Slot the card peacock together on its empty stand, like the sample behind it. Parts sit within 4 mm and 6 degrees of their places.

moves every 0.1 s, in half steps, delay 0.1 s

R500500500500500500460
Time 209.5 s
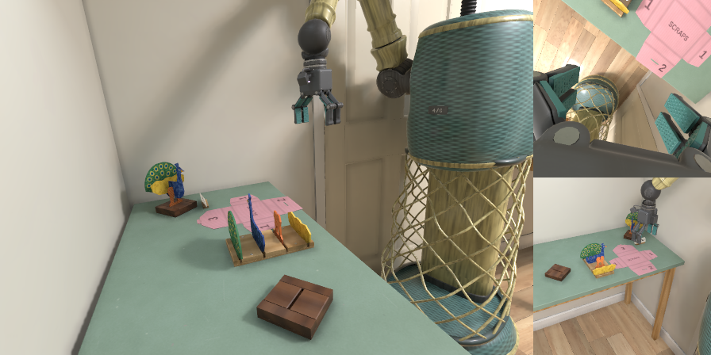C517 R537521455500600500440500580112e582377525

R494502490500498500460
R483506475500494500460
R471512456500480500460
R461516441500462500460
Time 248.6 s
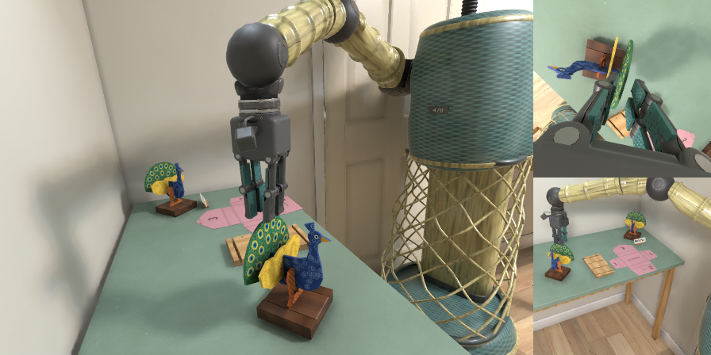C517 R497543357500600498415501553022e550455461

R505540497e490524500
R505532497
R500516500
R498504501
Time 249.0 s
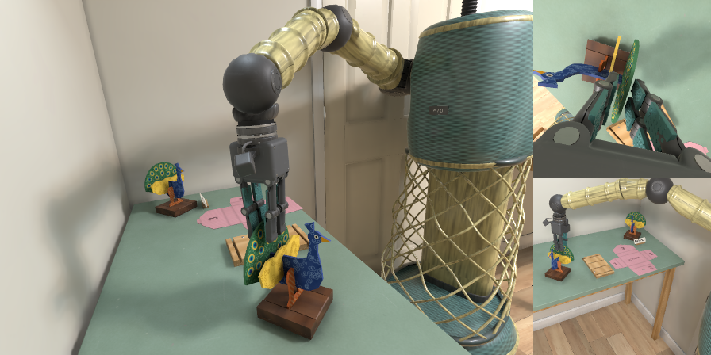C517 R497551356502600497415503553022e549460460

hold
hold
R500500500500500500478
R500500500
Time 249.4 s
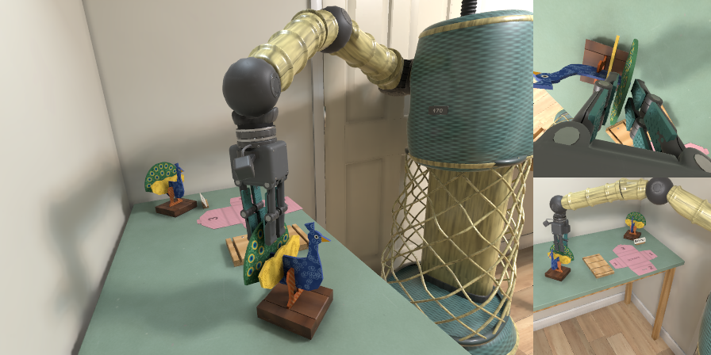C517 R497551356502600497415503553022e548460460

hold
hold
R502500500501500502500
R505500497505500505500
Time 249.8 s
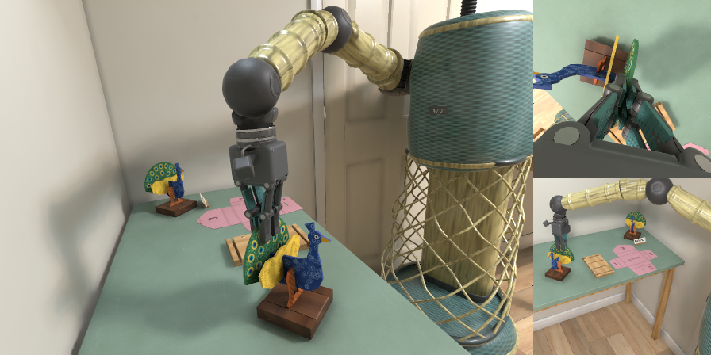C517 R497551356501600497415503553003e549459460

R510498492510502511500
R515496489511502513500
R515496489509500514500
R513498491507498512500
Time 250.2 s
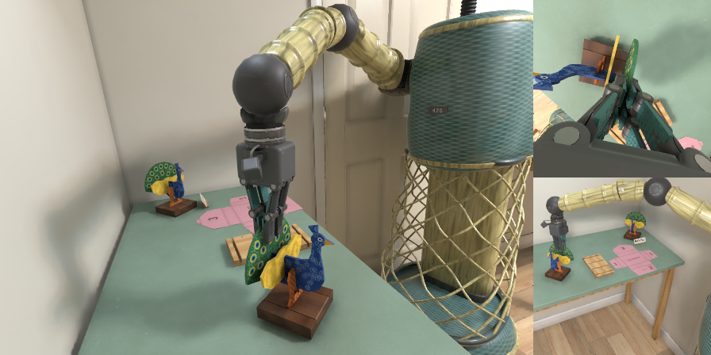C517 R499550355494600504416493553003e555459455

R510500494506500510500
hold
R502502499501500502500
hold
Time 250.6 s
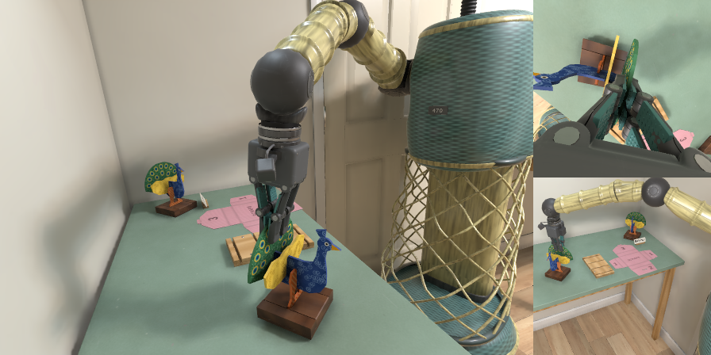C517 R501550354488599507416486553003e557458453

hold
R498504501497500497500
R495506505496500493500
hold
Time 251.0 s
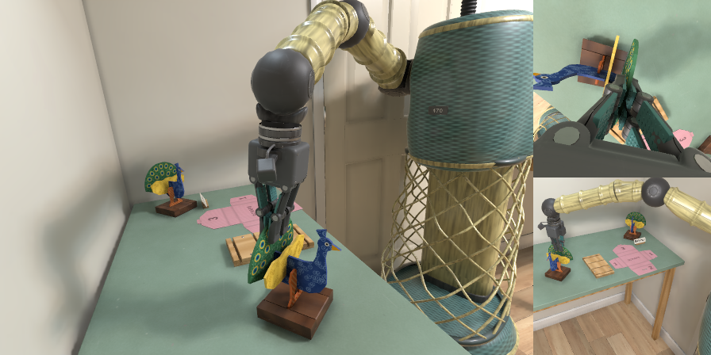C517 R500550354489599506416488553003e556458454

R498504501499500498500
hold
hold
R500506500500500500510
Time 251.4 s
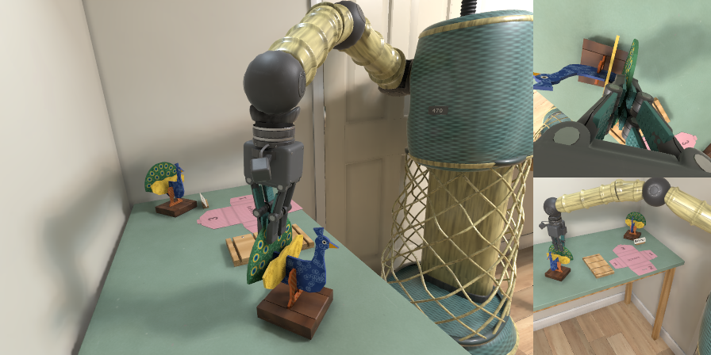C517 R500550354491600505416490553003e555458454

R500508502500500500507
R498512501
R495510503
R495508505
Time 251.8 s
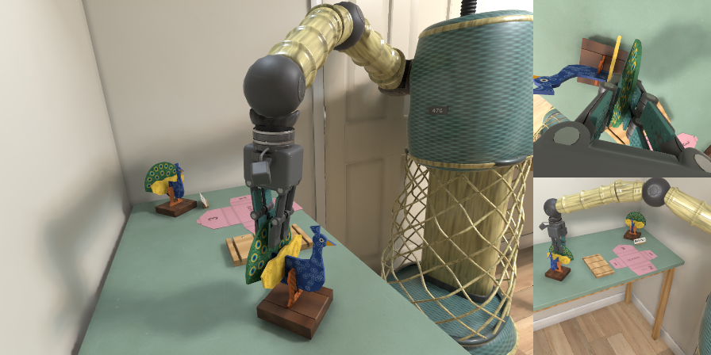C517 R499552354492600505416490553013e555460455

R495508505
R495506503
R495498503
R496476501
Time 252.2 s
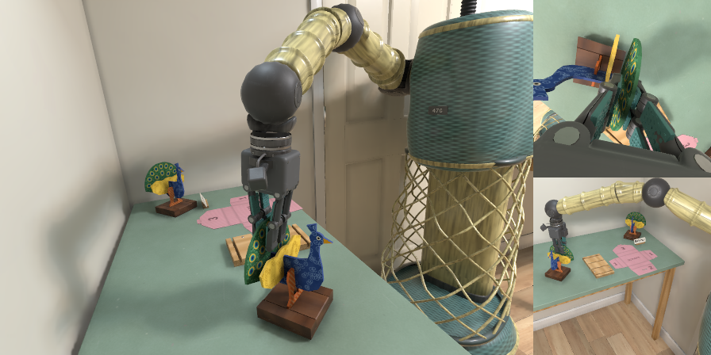C517 R498554355492600505416490553013e554460455

R498452501
R500434500
R502430500
R500454500
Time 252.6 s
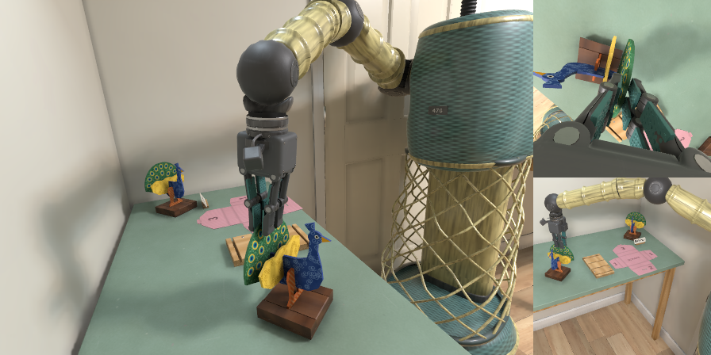C517 R498543356491600505416490553013e556453456

R500484500
hold
hold
R499514506490500489509
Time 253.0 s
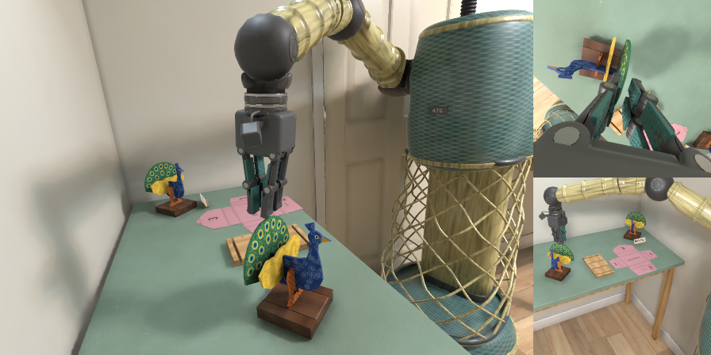C517 R497539355492600505416490553013e556453456

R498528508484500480500
R494540509489500485500e461522526
R498548501495500495500
R503542497
